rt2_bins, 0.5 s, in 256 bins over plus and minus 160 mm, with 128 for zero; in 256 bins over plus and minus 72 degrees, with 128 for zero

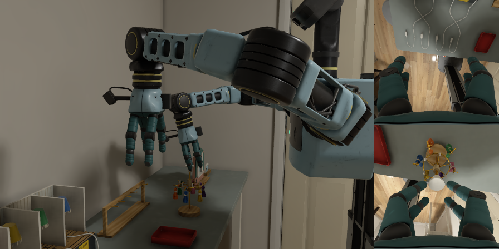R 414 -282 984, -26 -2 -97, 9 -100 0, 36, tips 19 -26 131, 19 26 131, -19 24 131, -19 -23 131. L 453 254 1131, 0 0 -100, 0 -100 0, 112, tips 19 66 131, 19 -66 131, -19 -66 131, -19 66 131. Base. Camera 267 1004 1290, 14 -98 -13, -99 -14 1

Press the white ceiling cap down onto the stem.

0 128 128 140 128 128 128 174 128 128 128 128 128 128 128 129 128 128 128 128 128 128 128 128 128 128 0 128 128 128 128 128 128 128 128 128 128 128 128 128 128 128
